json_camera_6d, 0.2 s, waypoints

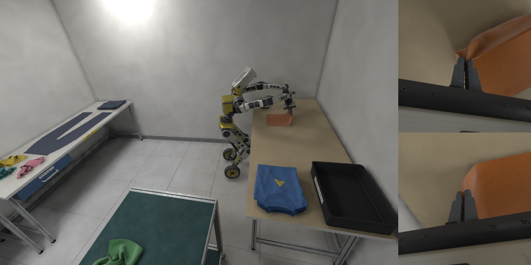R 940 -190 1900, 38 81 44, -89 19 42, 3. L 995 -301 2086, 26 94 23, -84 34 -42, 4. Base. Camera 1913, -13 -83 -54
{"right": {"position": [0.940, -0.190, 1.900], "rotation": [-0.262, 0.550, -0.793, -0.886, 0.189, 0.424], "gripper": 0.003}, "left": {"position": [0.995, -0.301, 2.086], "rotation": [0.473, 0.087, -0.877, -0.842, 0.338, -0.421], "gripper": 0.004}, "base": [0.000, 0.000, 0.000]}

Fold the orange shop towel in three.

{"right": {"position": [0.930, -0.183, 1.905], "rotation": [-0.263, 0.550, -0.793, -0.871, 0.218, 0.440], "gripper": 0.000}, "left": {"position": [0.990, -0.297, 2.089], "rotation": [0.481, 0.098, -0.871, -0.842, 0.328, -0.428], "gripper": 0.002}, "base": [0.000, 0.000, 0.000]}
